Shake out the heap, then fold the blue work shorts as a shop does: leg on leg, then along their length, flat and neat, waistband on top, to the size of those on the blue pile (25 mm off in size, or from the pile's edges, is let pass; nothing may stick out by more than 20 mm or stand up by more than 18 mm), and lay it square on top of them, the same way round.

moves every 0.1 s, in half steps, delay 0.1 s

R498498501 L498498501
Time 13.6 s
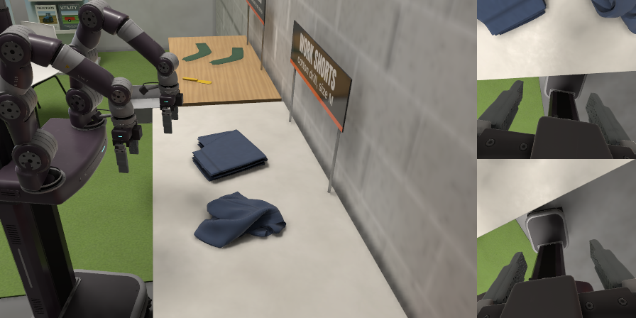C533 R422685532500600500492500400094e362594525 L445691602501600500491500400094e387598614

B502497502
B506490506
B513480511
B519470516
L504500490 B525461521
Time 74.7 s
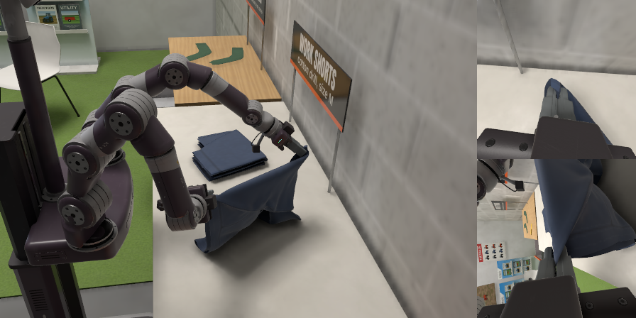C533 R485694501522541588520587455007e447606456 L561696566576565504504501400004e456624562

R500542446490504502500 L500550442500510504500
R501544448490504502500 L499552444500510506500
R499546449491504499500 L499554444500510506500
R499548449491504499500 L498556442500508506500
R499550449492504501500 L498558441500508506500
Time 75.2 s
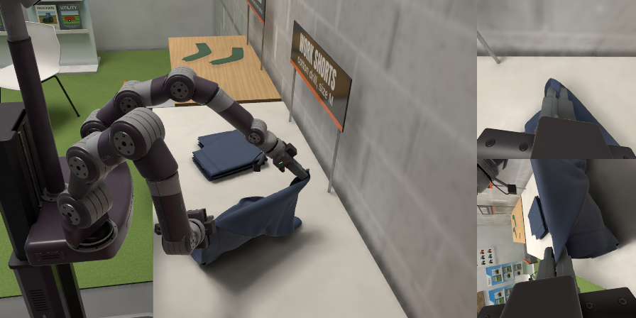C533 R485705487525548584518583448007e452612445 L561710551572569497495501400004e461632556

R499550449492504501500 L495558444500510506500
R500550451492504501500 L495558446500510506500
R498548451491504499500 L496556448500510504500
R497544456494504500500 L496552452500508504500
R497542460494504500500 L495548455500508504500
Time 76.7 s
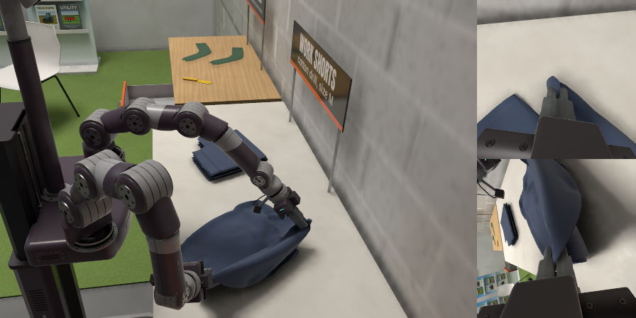C533 R486730463529557577514577438007e457629426 L561739525563576488480500402004e469653544

hold
hold
hold
R496496501
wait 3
L497498503500500500516
hold
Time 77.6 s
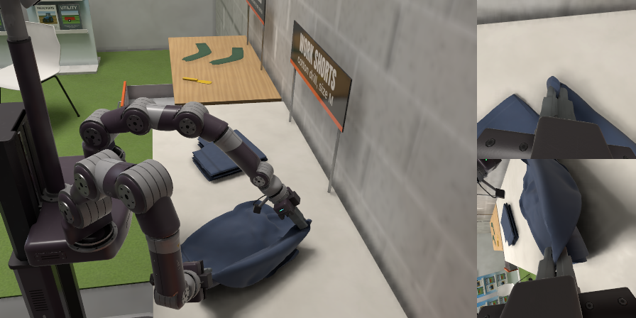C533 R486730463529557577514577438007e457629426 L561739524563576488480500402004e469653543

L496498501
hold
L496498501500500500520
L496496501
L494496502500500500520
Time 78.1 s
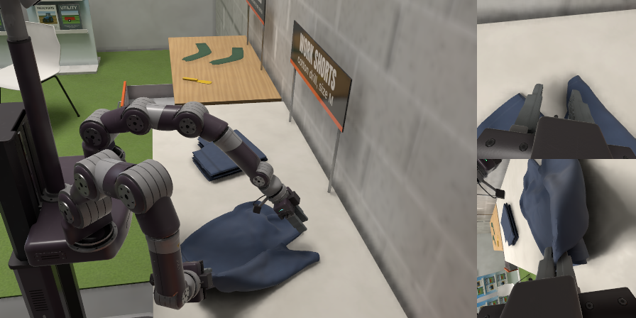C533 R486730463529557577514577438007e457629426 L561739525563577488480501402040e469653543

L494494500
L490490502
L480478504500500504500
L466464507503500512500
L449446507504502520500
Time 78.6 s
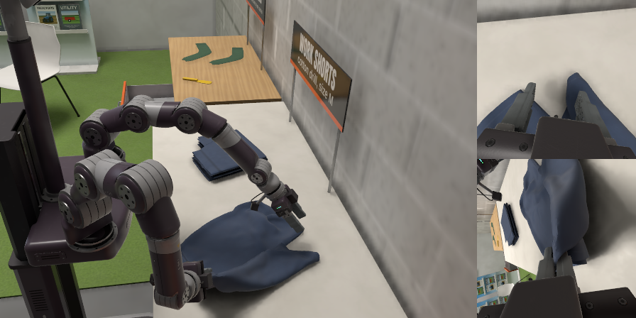C533 R486730463529557577514577438007e457629426 L558736525561578488480500402060e468650544

L434438507504502526500
L423446507506502530500
L418460505506504530500
L416480501509510527500
L410496497509518522500
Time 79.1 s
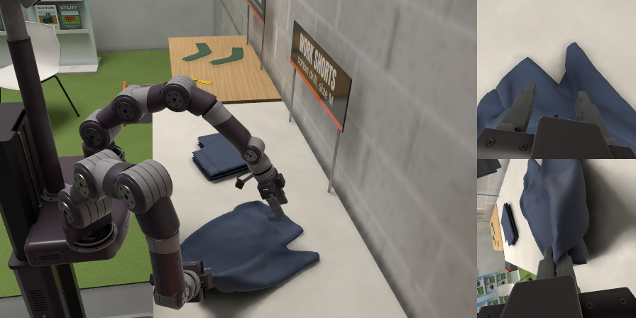C533 R485730463529557577514577438007e457629426 L540724526542590491478500403060e461633545

L401504495508520520500
L392506494508522520500
L387506492508522520500
L382508491508522520500
L380510490511524522500
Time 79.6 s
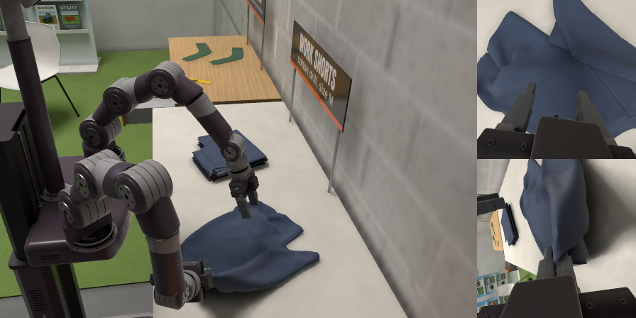C533 R486730463529557577514577438007e457629426 L514725524525596492460503409060e452622543

L380512490511524522500
L383514489509524522500
L388514489508522520500
L395514490508522520500
L402516492507524519500
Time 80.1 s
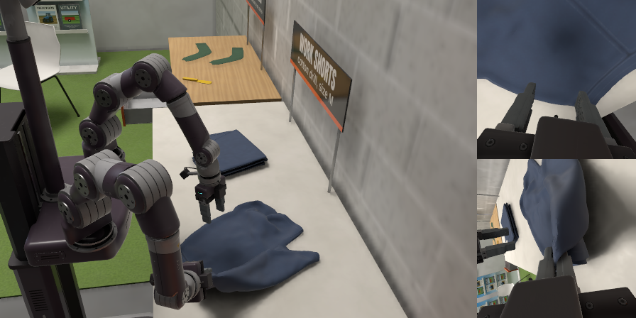C533 R486730463529557577514577438007e457629426 L485729521507600497441502419060e443616540

L411522488505528513500
L419530485502532506500
L425540485501534502500
L431548484501532502500
L443552486498524501500
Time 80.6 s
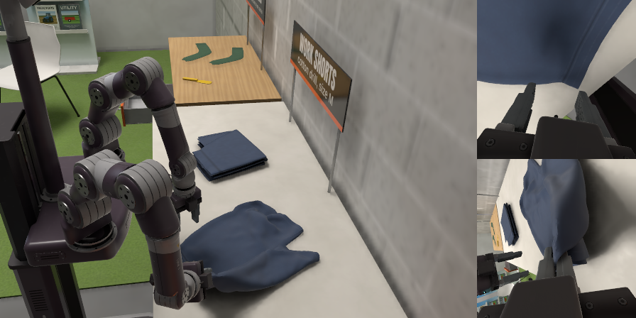C533 R485730463529557577514577438007e457629426 L464737518500600501422501438060e438616534

L457552489498516501500
L470556495
L482558499
L487552501
L492540501
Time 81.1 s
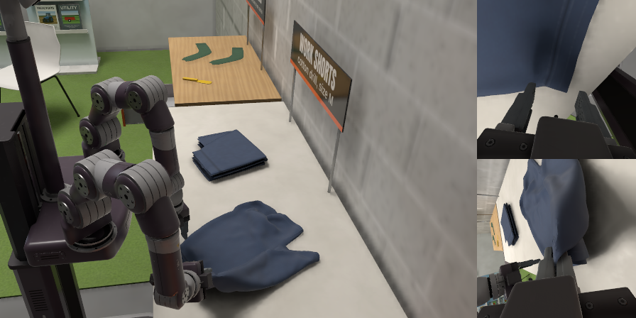C533 R486730463529557577513577438007e457629426 L455752515500600500416500446060e441626525

L494522500
hold
hold
hold
hold
L504502500500502500500
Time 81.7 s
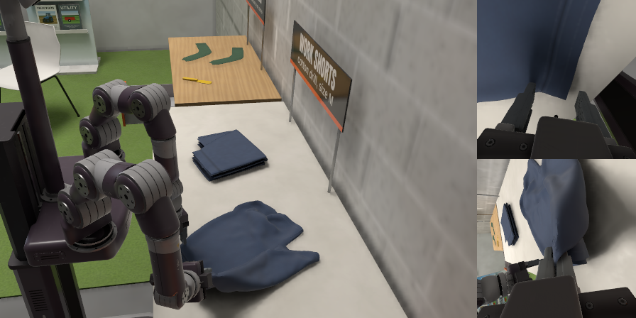C533 R486730463529557577514577438007e457629426 L454756515500600500416500446060e444631523

L510506498
L511510496
L511512496
L506514498
L500514500
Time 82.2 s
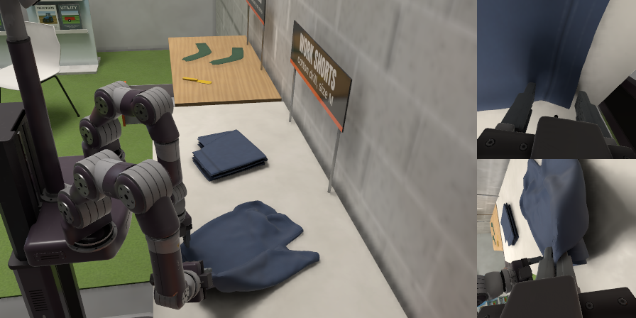C533 R486730463529557577513577438007e457629426 L457759514500600500416500446060e445633523

L498512501
L498510501
L499506503
hold
hold
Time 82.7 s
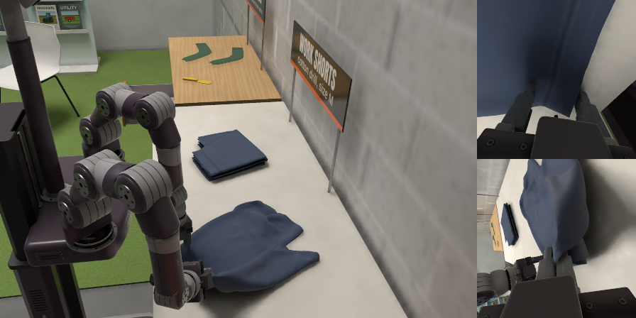C533 R486730463529557577514577438007e457629426 L457762514500600500416500446060e447636522

hold
hold
L498500501
L498502501
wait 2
L498500501500500500493
hold
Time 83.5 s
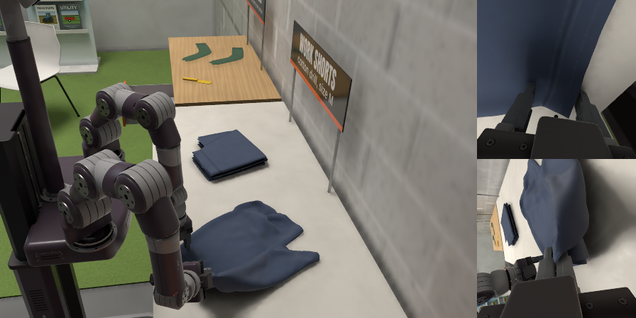C533 R486730463529557577514577438007e457629426 L457762514500600500416500446056e447636522

L496502501
hold
hold
hold
L498500501500502500490
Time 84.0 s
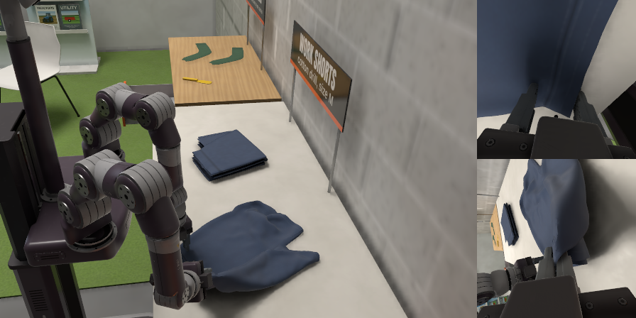C533 R486730463529557577514577438007e457629426 L457762514500600500416500446053e447636522

L498500501500502500490
hold
hold
L496500501500498500493
hold
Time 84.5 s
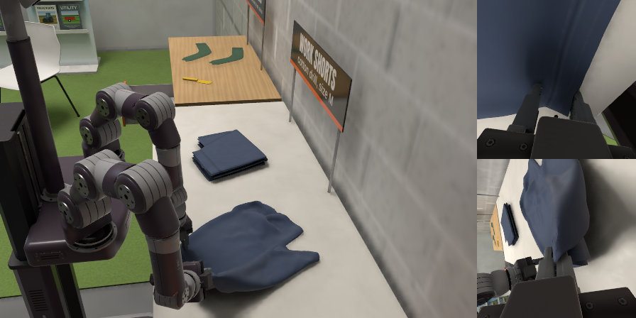C533 R486730463529557577514577438007e457629426 L458762514500600500415500447037e447636522

hold
hold
L497502503498500501492
hold
hold
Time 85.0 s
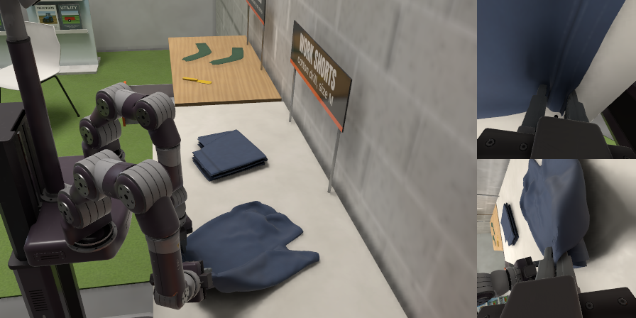C533 R486730463529557577514577438007e457629426 L457762514500600500416500446029e447636522

L498500501500500500500
L498500501500500500492
hold
hold
L496502501500500500493
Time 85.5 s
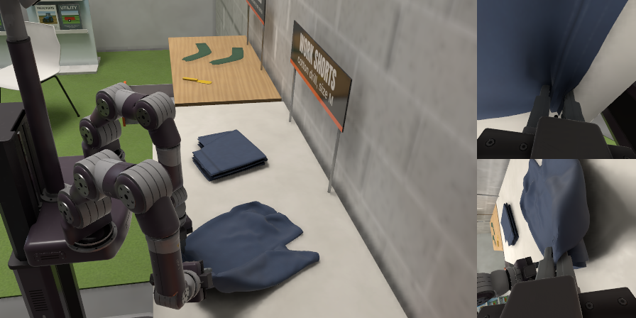C533 R486730463529557577514577438007e457629426 L457762514500600500416500446021e447636522

hold
hold
hold
L497500503500500500493
hold
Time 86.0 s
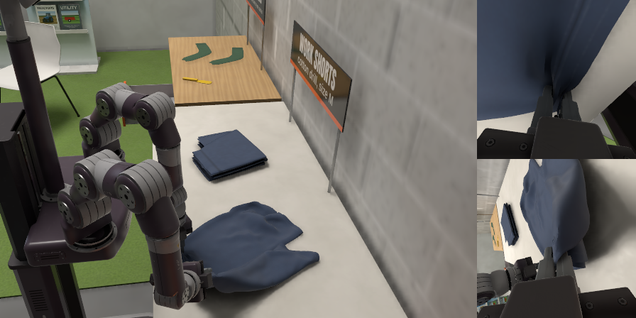C533 R486730463529557577514577438007e457629426 L457762514500600500416500446009e447636522

L498502501
hold
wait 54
R498494501e498500501 L498498501e507498495
R498484501e500486500 L498488501e507488495
R498468501e502472499 L498472501e504474499
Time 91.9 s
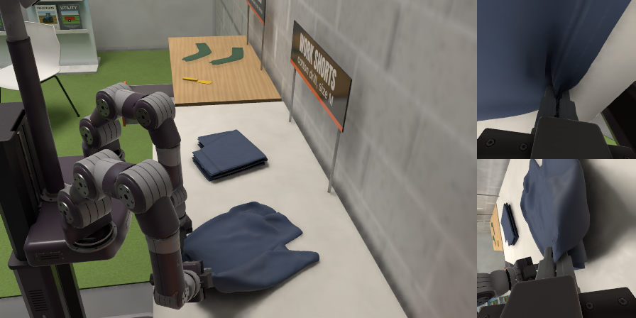C533 R486729463529557577514577438007e457629426 L457762514500600500416500447008e447636521

R497456503e503458497 L498456501e502458499
R497446503e500448500 L498446501e500448500
R496436501e496440501 L498438501e497440503
R498440501e496444501 L497442503e497444503
R498448501e498452501 L497448503e498450501
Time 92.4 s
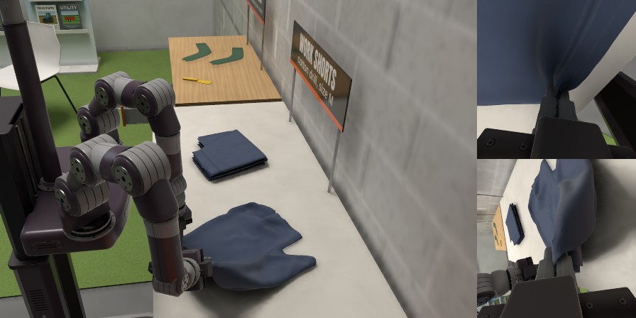C533 R486718463529557577513577437007e457617427 L457750514500600500416500446007e447624521

R498456501e501458497 L498456501e502458499
R498454501e501456497 L498456501e501458497
R498450501e499454498 L498454501e500454500
R496454501e500456500 L498454501e500456500
R496462501e503464497 L498462501e504464499
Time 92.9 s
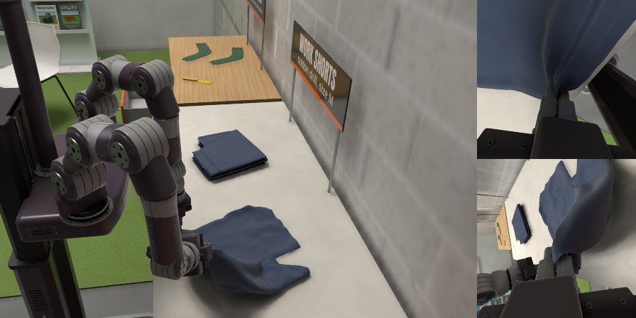C533 R486705462529557577513577438007e457604427 L457738514500600500416500446007e447612522

R498474501e506474493 L497474503e507476495
R498486501
hold
hold
hold
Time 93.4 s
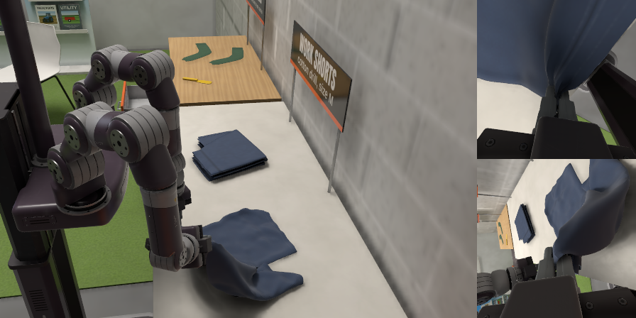C533 R486700462529557577513577438007e458599426 L457733514500600500416500446007e448606521

hold
hold
R502488506502502499500 L502482510499502496500
R504478511503504501500e501494502 L508466520500504494500e476472531
R507468517503506503500e503490503 L513450532500504489500e457460549
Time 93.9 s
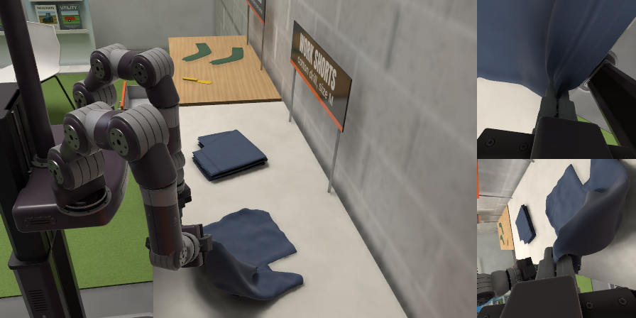C533 R486698463529557577513577438007e458599426 L458730515502600499415501447007e447605522

R507462519505506502500e489474522 L516440539499504487500e471476531
R510454520505506502500 L518430545498506486500
R511452522505508502500e491482516 L519424548498506484500e433446570
R513448523508508503500 L523418551499506481500
R513446523508508503500 L520416550500508483500
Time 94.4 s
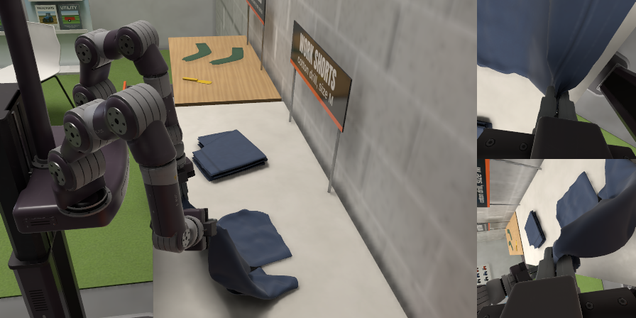C533 R489688468532554578507580441007e456591432 L463713526515599497414512451007e436592537

R514444524508508503500 L525412550499508481500
R516444524508510503500 L528414549499506481500
R516444524508510503500 L528416547500506483500
R515444522508508503500 L528418543500508483500
R515442522506508504500 L528418543504508483500
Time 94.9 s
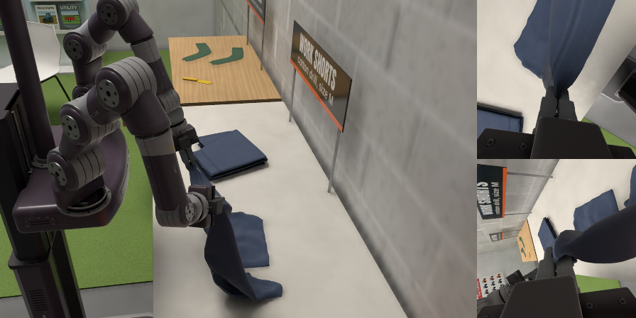C533 R494674474537551578499584446007e451582440 L470691538530595494413525457007e422577551

R517440521506510504500 L532416541509506484500
R517436521507510501500 L532412541510506483500
R518430523507510501500 L534408542512508482500
R519424525508510503500 L537402543511508480500
R520422524509512505500 L539400543511508480500
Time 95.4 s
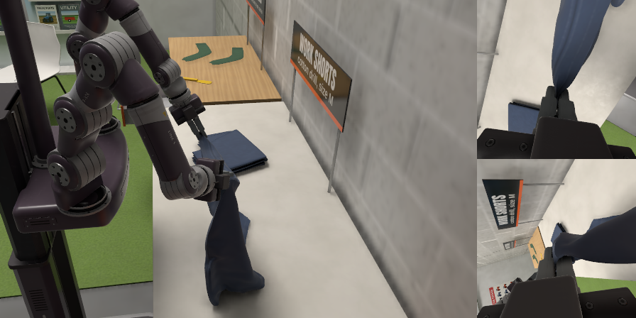C533 R499658479542548577491587451007e442573449 L479669549545590498416541465007e410566557

R520422524509512505500 L539402543511508480500
R520422524508512503500 L541402542511508480500
R522424522508510503500 L537406539512506482500
R522426522508510503500 L536408537512506482495
R519432520506510504500 L535416533510506483500
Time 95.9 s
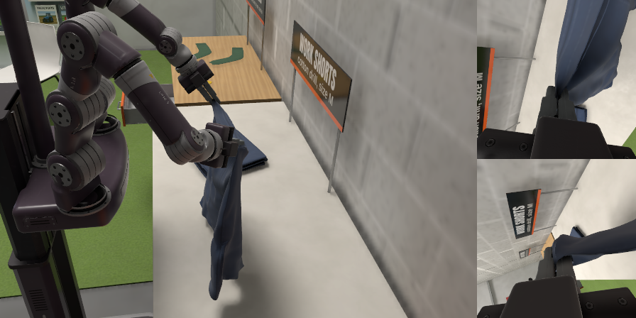C533 R505638486547545576482589459007e431567458 L489644559559581503422557476006e396563559

R518436519505510502500 L532424532509506484500
R515444516505508502500 L528430527509506486500
R512452513505508502500 L522440523508504488500
R510460509505506502500 L518452519506502489500
R507470508504504500500 L512466513505502491500
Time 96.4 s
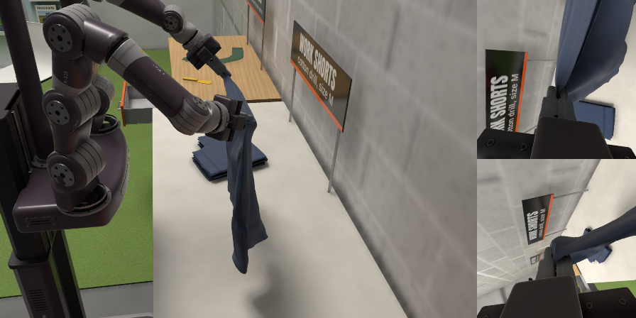C533 R510624490552543574476590464007e423564462 L497626566568573505428568484005e392563559

R501484504 L506480509
R498492501 L500492504501500497500
hold
hold
hold
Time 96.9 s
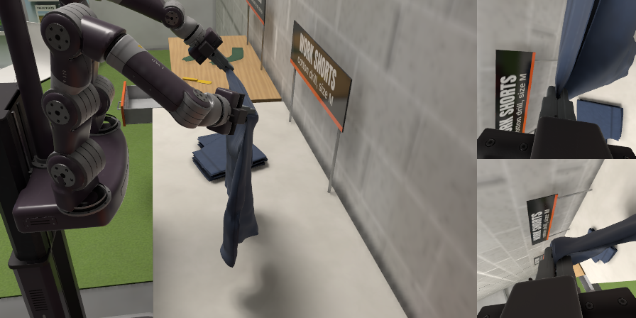C533 R511621491552542574476591466007e422564463 L498623567570571506430570486005e391563559

hold
hold
hold
hold
hold
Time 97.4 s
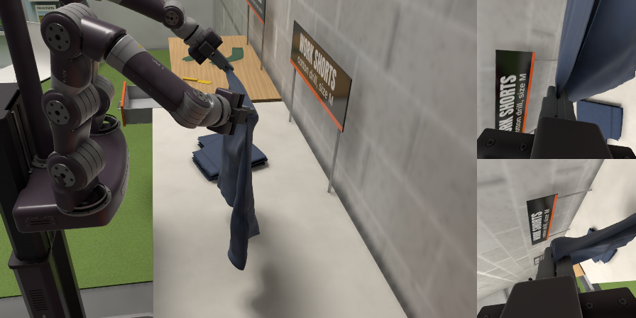C533 R511621491552542574476591466007e422564463 L498623567570571506430570486005e391563559

hold
hold
hold
hold
hold
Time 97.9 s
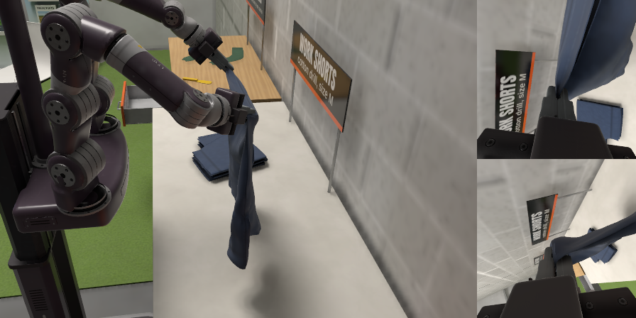C533 R511621491552542574476591466007e422564463 L498623567570571506430570486005e391563559

hold
hold
hold
hold
hold
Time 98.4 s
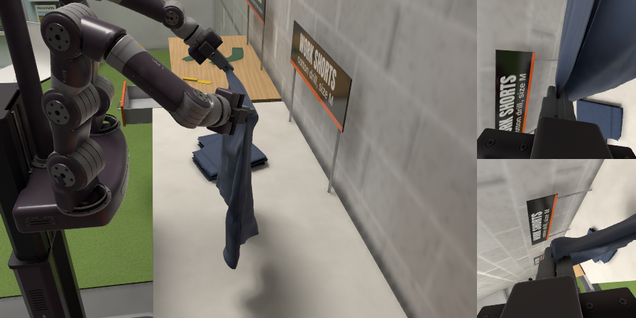C533 R511621491552542574476591466007e422564463 L498623567570571506430570486005e391563559

hold
hold
hold
hold
hold
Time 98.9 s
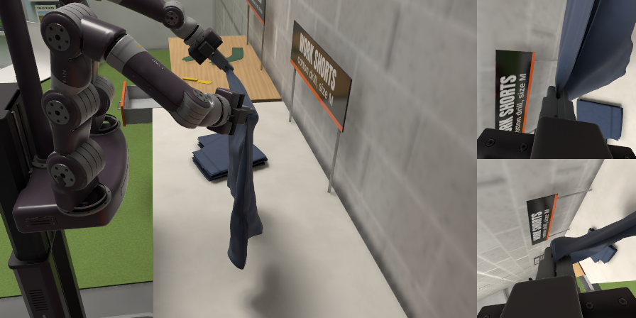C533 R511621491552542574476591466007e422564463 L498623567570571506430570486005e391563559

hold
hold
hold
hold
hold
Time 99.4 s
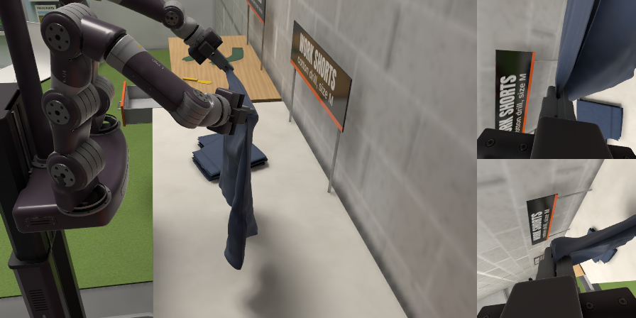C533 R511621491552542574476591466007e422564463 L498623567570571506430570486005e391563559

hold
hold
hold
hold
hold
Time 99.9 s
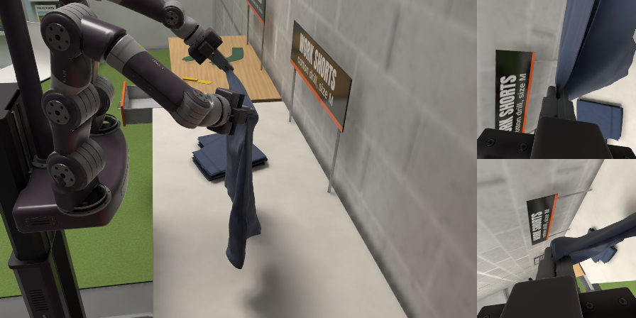C533 R511621491552542574476591466007e422564463 L498623567570571506430570486005e391563559

hold
hold
hold
hold
hold
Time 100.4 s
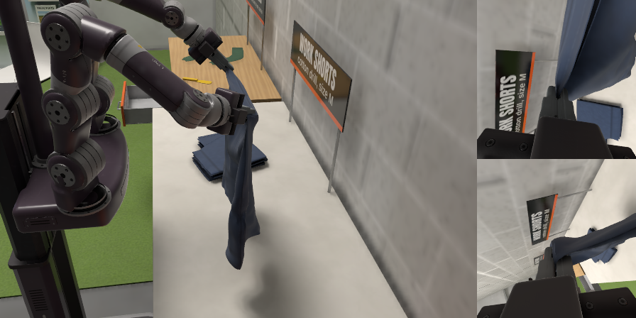C533 R511621491552542574476591466007e422564463 L498623567570571506430570486005e391563559

hold
hold
hold
hold
hold
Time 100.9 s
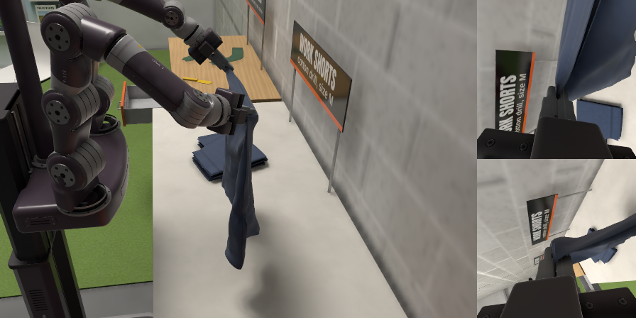C533 R511621491552542574476591466007e422564463 L498623567570571506430570486005e391563559

hold
hold
hold
hold
hold
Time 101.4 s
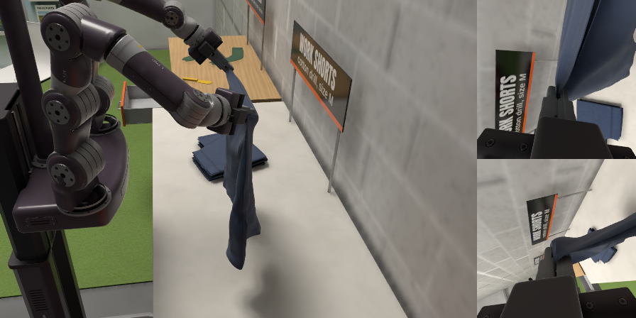C533 R511621491552542574476591466007e422564463 L498623567570571506430570486005e391563559

hold
hold
hold
hold
hold
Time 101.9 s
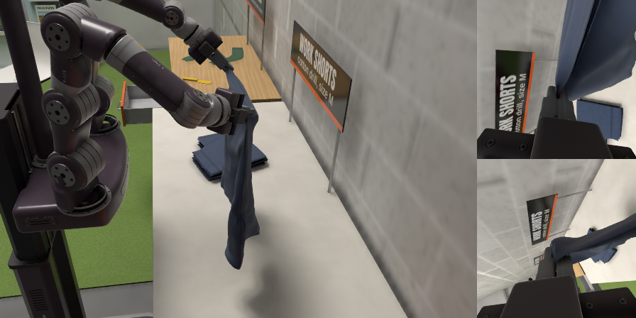C533 R511621491552542574476591466007e422564463 L498623567570571506430570486005e391563559

hold
hold
hold
hold
R557432507 L556430510
R604374517 L604372518
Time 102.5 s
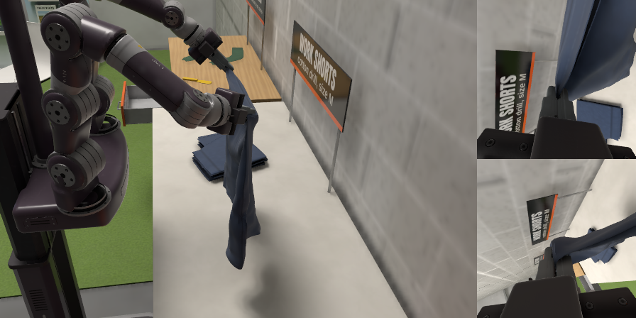C533 R511621491552542574476591466007e422564463 L498623567570571506430570486005e391563559

R586400515 L588400514
R528476506 L528478506
R440574490 L441576492
R368648478 L369648479
R376630481 L373632480e433494495
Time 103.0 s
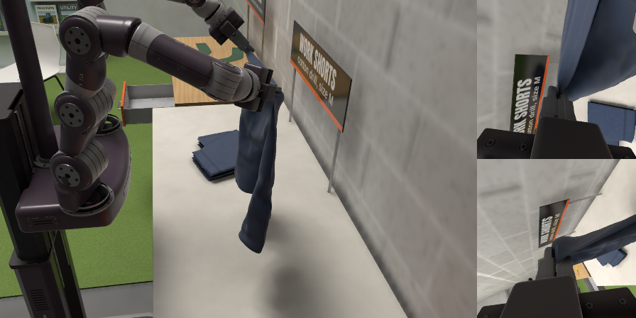C533 R523611493552542574476591466007e426565463 L511613569570571506430570485005e399563560

R443560493 L440558490
R542460507 L542458507
R620368521 L623366522
R627348522 L628346524
R570408513499502498500 L568410514
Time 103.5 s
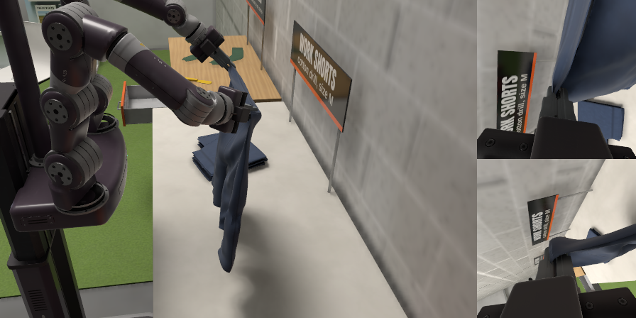C533 R517615492552542574475591465007e426564462 L504617568570571506430570486005e397562560

R484504498 L484506498
R398602483 L401606484
R362652478 L362656478
R406608486 L403610485
R487524499 L484522498
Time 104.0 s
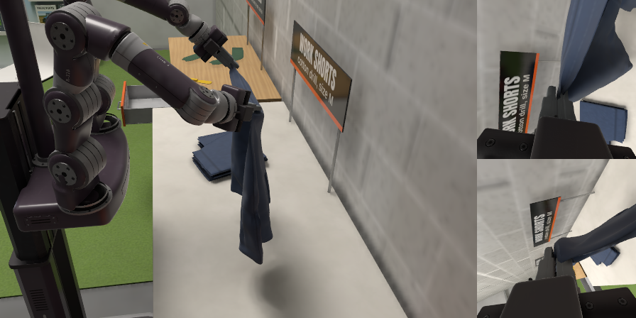C533 R510623491554541574477591467007e422563463 L498625567572569506432572486005e391562559

R578420512 L579416514
R632344522 L634340524
R604366518 L605366520
R539442506 L538444508
R449548490 L449550492
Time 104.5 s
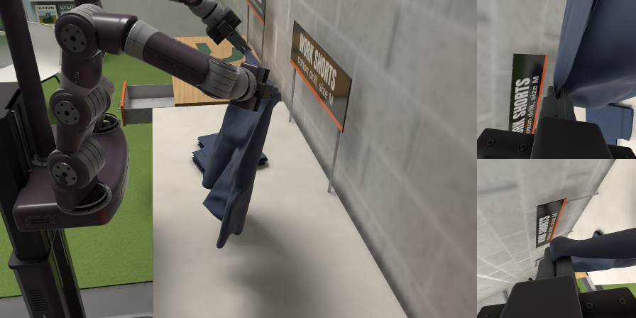C533 R526606493551544574474590464007e429564463 L513608569569572506429569486005e403562560

R375638479 L375638479
R373642480 L371646480
R432578491 L431578489
R503510503 L503508501
R549464508 L549462508
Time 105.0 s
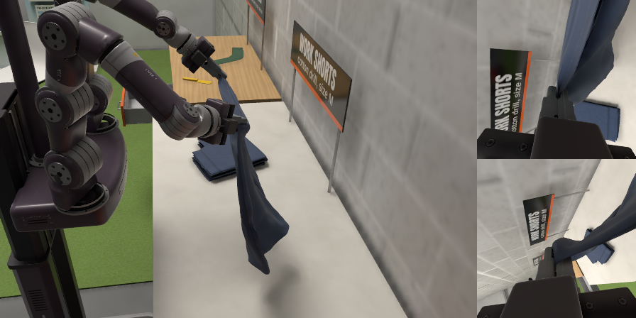C533 R505627490554541574477591466007e422564462 L493630566572569506432572486005e390562559

R551454508 L551452510
R522470502 L524470506
hold
hold
R494496500
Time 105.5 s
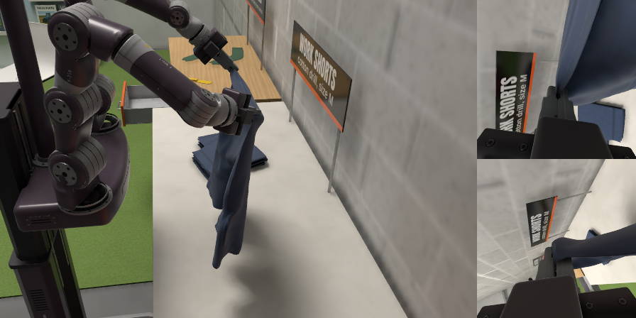C533 R514621491552543574475590465007e424564463 L501623567570571506430570486005e394562560

hold
hold
R504502500 L503500501
L501500502
L498498501
